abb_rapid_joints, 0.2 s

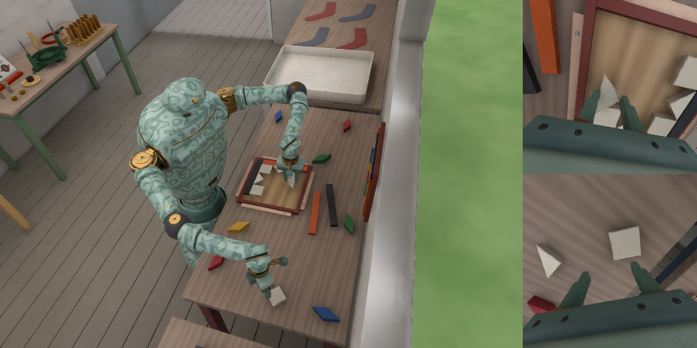R joints 99 27 -86 45 120 -108 -12, 678 -302 59, 0 -1 -100, 90 -43 0, 72. L joints 110 40 -103 110 121 -96 26, 490 168 59, -1 0 -100, -95 -32 0, 37. Torso joints 219. Base. Camera 1086 -679 1242, -45 50 -74, 80 59 -9
T_ROB_R: MoveAbsJ [99.4,27.2,-86.4,44.7,120.1,-107.7,-12.4], vmax, fine, tool0;
T_ROB_R: g_MoveTo 72.3;
T_ROB_L: MoveAbsJ [109.6,40.3,-102.7,109.5,120.8,-96.4,26.5], vmax, fine, tool0;
T_ROB_L: g_MoveTo 36.9;
Set_torso [218.7];
Set_base [0.0,0.0,0.0];

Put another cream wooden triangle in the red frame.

T_ROB_R: MoveAbsJ [99.5,27.2,-86.5,44.9,120.0,-107.6,-12.2], vmax, fine, tool0;
T_ROB_L: MoveAbsJ [109.6,40.0,-102.8,109.3,120.9,-96.5,26.4], vmax, fine, tool0;
T_ROB_L: g_MoveTo 31.4;
